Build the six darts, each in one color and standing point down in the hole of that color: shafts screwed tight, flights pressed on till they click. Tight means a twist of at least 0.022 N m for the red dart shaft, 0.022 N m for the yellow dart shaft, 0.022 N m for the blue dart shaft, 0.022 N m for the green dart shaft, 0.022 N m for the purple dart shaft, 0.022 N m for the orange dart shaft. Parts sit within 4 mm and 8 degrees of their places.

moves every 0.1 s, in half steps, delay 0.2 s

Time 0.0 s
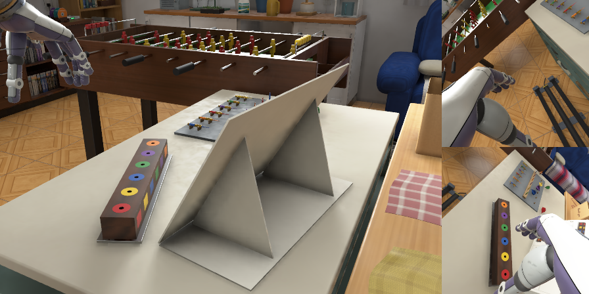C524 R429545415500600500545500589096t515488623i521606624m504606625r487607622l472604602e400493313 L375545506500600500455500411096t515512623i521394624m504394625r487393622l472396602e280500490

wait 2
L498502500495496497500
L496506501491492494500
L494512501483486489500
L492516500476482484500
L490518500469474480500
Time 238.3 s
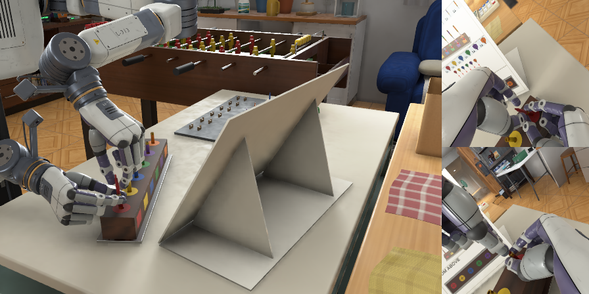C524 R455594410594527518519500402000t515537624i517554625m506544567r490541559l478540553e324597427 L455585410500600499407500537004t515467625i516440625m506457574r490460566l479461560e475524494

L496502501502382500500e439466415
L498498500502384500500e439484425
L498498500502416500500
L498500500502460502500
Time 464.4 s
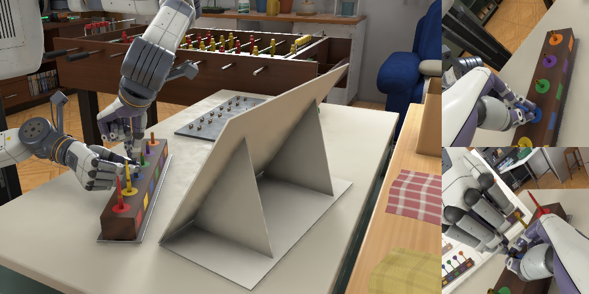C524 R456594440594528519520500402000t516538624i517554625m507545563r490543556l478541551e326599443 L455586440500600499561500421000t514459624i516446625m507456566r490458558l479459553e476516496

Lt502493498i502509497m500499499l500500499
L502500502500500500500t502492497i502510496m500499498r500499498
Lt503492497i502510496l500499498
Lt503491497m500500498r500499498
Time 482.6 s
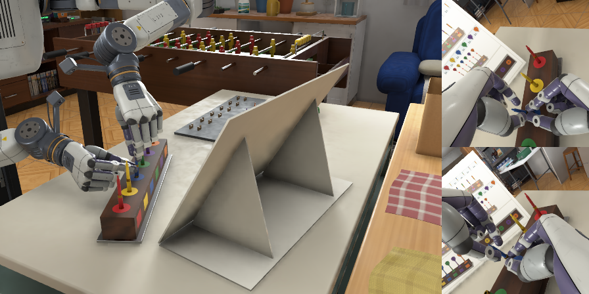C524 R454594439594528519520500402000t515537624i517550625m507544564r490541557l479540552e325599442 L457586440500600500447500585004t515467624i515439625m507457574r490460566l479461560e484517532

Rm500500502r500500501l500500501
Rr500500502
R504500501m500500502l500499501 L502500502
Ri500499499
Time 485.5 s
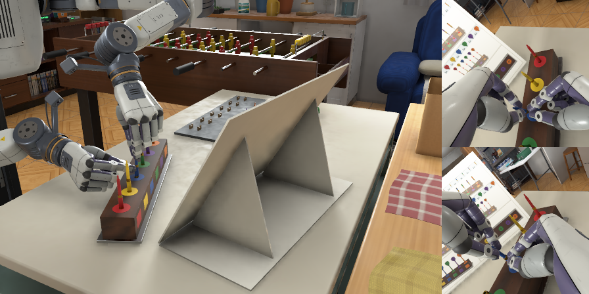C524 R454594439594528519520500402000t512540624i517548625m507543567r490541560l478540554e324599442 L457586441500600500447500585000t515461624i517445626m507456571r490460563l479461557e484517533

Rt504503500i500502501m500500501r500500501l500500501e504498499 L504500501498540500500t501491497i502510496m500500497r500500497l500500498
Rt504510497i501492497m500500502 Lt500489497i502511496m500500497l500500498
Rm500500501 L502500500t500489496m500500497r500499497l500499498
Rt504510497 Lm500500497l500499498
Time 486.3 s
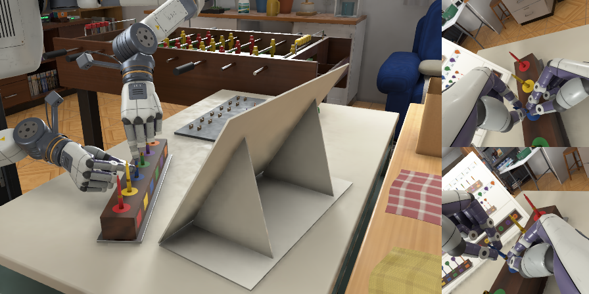C524 R454594439594528519520500402000t511540624i517549625m506543568r490541560l478540555e324598442 L457586441500600499480501598000t516461624i516445626m507456564r491459558l479459552e484513539

Lt500504500i499496500
Lm500500501r500500501
Lt499502500i499498500m500500502r500500503l500500503
Lm500499504r500500504
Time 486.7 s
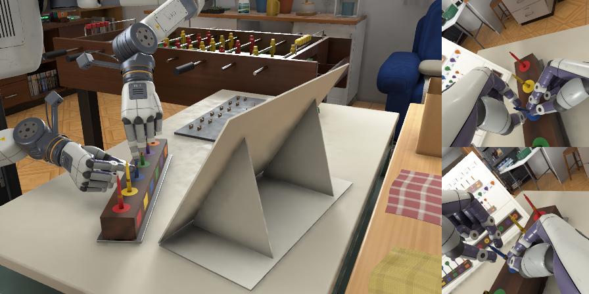C524 R454594439594528519520500402000t511540624i517549625m507543567r490541560l478540555e324598442 L458586441500600499480501598002t516465624i516441626m507456566r491460559l478460553e484513539

Lm499499504r500501503l500500503
Lr500500502l500500503
L500502500500486500500m500500502r500500502l500500502
L500502502500458500500m500500502e501514484
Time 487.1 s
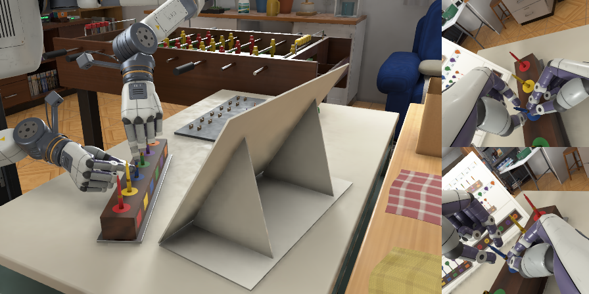C524 R454594439594528519520500402000t511540624i517549625m507543567r490541560l478540555e324598442 L458586441500600499480501598004t516467624i516440626m506455570r491461563l478460557e484513539

L500502502500436500500r499500502l501500501
L500500500500428500500m500500502l501501501
L502500500500442500500
L502500500500468500500m500501501r500499501
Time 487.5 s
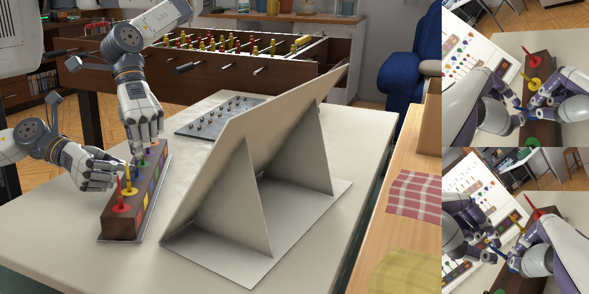C524 R454594439594528519520500402000t511540624i517549625m507543567r490541560l478540555e324598442 L457586441500600499451500587004t515467624i516440626m506455573r490460565l479460559e484516536

Lm500501501
hold
hold
Rt504508498i501494498m500500501r500500501l501500500
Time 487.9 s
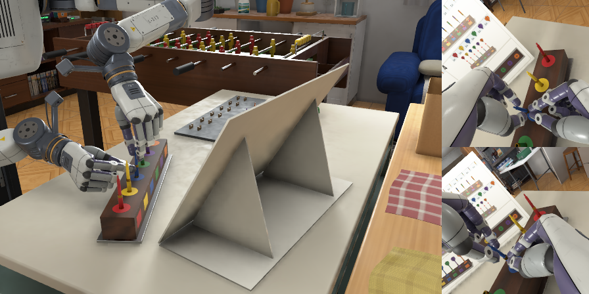C524 R454594439594528519520500402000t511540624i517548625m507543567r490541560l478540555e324598442 L457586441500600499434500575004t515467624i516440626m506456574r490460566l479461559e484519530

Rt504501499i500502500m500500503r500500502l501500502
Rt504493500i499511501m500500506r500499504l500500503
Rt504491500i498518502m500500506r500499505
Rt503491500
Rt501494500i499507499l500500501
Rt500498500r500500501
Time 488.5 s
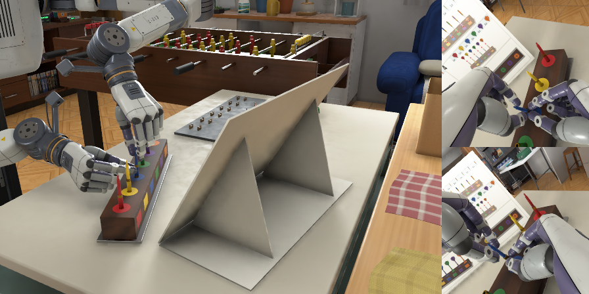C524 R454594439594528519520500402000t513537624i517553626m507543572r490540563l478540557e324598442 L458586441500600500434500575004t515467624i516440626m506457574r490460566l479461559e484519530

Ri500498499
Rl501500501
L500500500
Rl500499501
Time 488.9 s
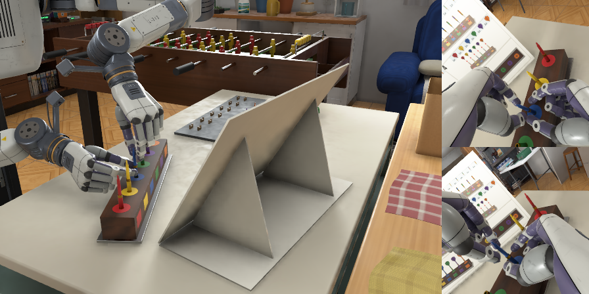C524 R454594439594528519520500402009t515530624i515563625m507543574r490540566l478540558e325598442 L458586441500600500434500575004t515467624i516440626m506457574r490460566l479461559e484519530

Rl500499501
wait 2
R502500502
hold
R502500502
hold
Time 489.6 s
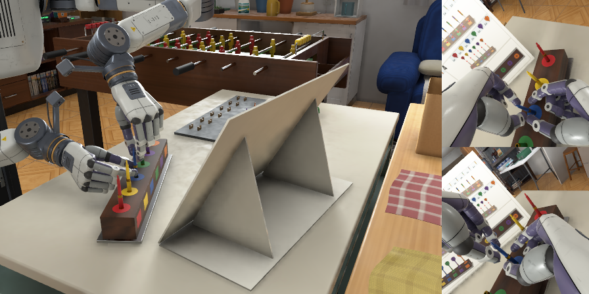C524 R454594439594528519520500402008t515530624i515563625m507543574r490540566l479539560e325598442 L458586441500600500434500575004t515467624i516440626m506457574r490460566l479461559e484519530

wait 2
Rt500505500i500495500
hold
Rt500505500i501495500
Rt500505500i501495500
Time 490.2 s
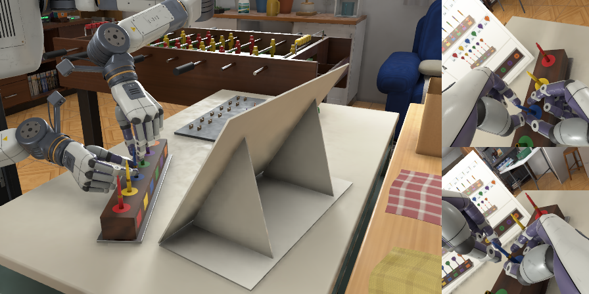C524 R455594439594528519520500402005t515532624i515561626m507543574r490540566l479539560e325598442 L458586441500600500434500575004t515467624i516440626m506457574r490460566l479461559e484519530

Rt500505500i501495500
Rt499503500i500495500
Rt500502499i500497499
Rt500507497i501493497m500500498r500501499l500500499
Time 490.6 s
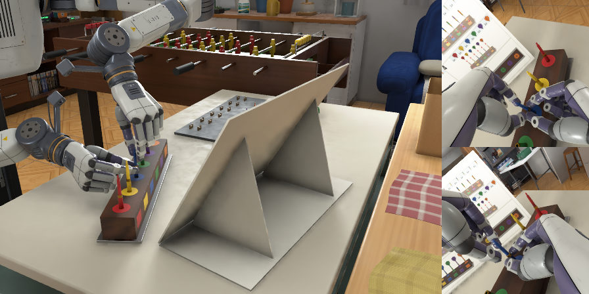C524 R455594439594528519520500402000t515536625i516556626m507543574r490540566l479539560e325598442 L458586441500600500434500575004t515467624i516440626m506457574r490460566l479461559e484519530

Rt501511496i502490496m500500497r500500497l501500497
Rm500500497
Rm500500497r500500497
Rm500500497r500500497l501501497
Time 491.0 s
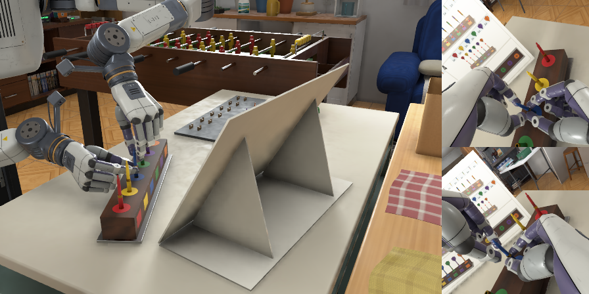C524 R455594439594528519520500402000t515537624i516555625m507544572r490540564l479539558e325598442 L458586441500600500434500575004t515467624i516440626m506457574r490460566l479461559e484519530

Rm500500497r500500497
Rm500500497r500500497
Rm500500497r500500497l500500498
hold
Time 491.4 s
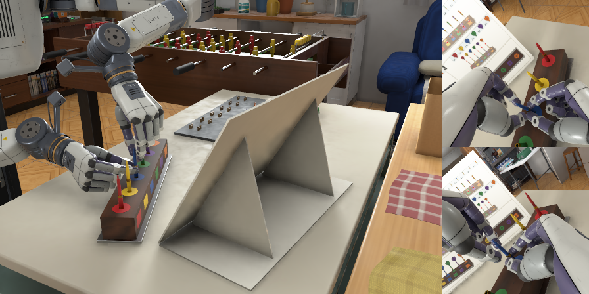C524 R455594439594528519520500402000t515537624i517555625m507544569r490540561l479540555e325598442 L458586441500600500434500575004t515467624i516440626m506457574r490460566l479461559e484519530

Rm500500497r500501497l500500498
L499500496
R500500502 L496500493
Rm500501498r499501499l500501499 L494500493
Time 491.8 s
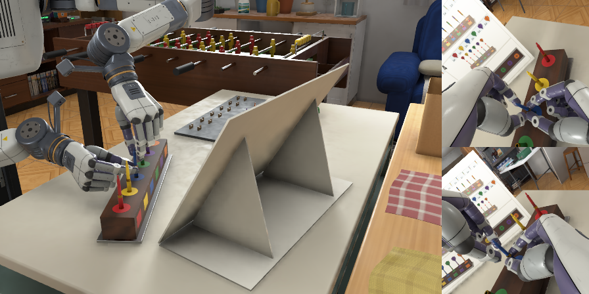C524 R455594439594528519520500402000t515537624i517555625m507544565r491540558l479540553e325598442 L458586441500600500434500575004t515467624i516440626m506457574r490460566l479461559e484519530

hold
hold
Rr500502499l500501499
hold
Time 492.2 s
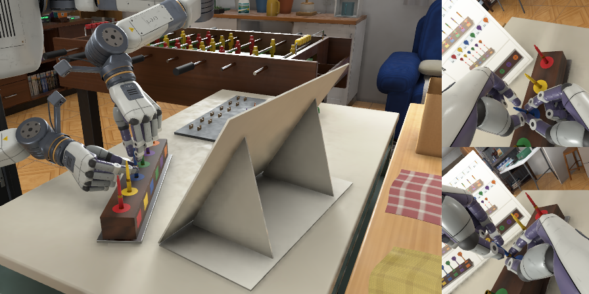C524 R455594439594528519520500402000t515537624i517555625m507545563r490541556l479541551e325598442 L457586440500600500434500575004t515467624i516440626m506457574r490460566l479461559e484519529

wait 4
Rt502512496i502489496 Lt500495500i501506500
hold
Li501507500
Lt499495500i500506499
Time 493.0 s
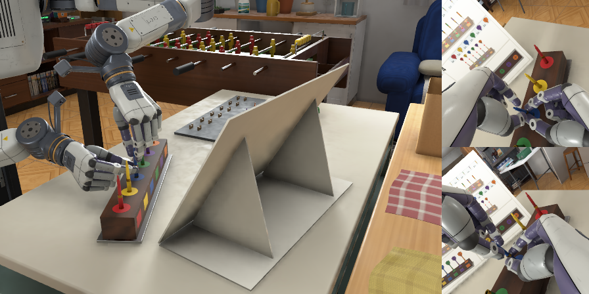C524 R455594439594528519520500402000t515537624i517555625m507545563r490543556l478542551e325598442 L457586440500600500434500575003t515466624i516440626m506457574r490460566l479461559e484519529

Lt500497499
Lt500493497i501509496m500500498r500500498l500500499
Lt501488495i502512495m500500497r500500497l500500497
Li502512495m500500497l501500497
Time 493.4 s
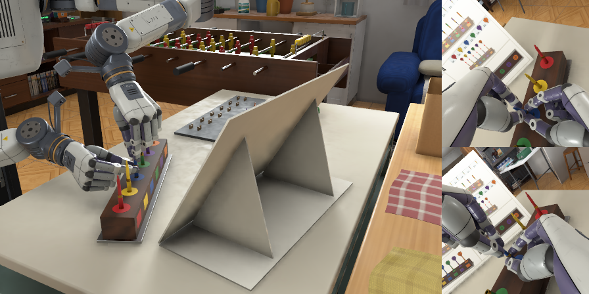C524 R455594439594528519520500402000t515537624i517555626m507545563r490543556l478542551e325598442 L457586440500600499434500575000t515463625i516445626m506457574r490460566l479461559e484519529

L500500498500524500500m500500497r500500497e501484514
L498500498502564500500m500500497r500500497l501499497
L500498500500570500500t502488496m500500497
L502496502498542500500m500500497r500500497
